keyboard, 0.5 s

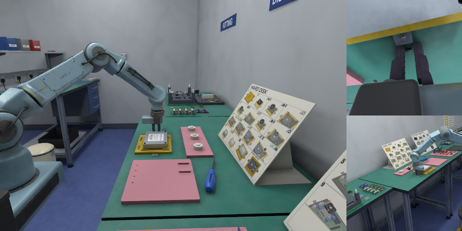R -81 386 991, 0 100 0, -100 0 -2, 14. Base. Camera 1219, 0 29 96, 100 0 0

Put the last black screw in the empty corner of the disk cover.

> a1 f1 x8
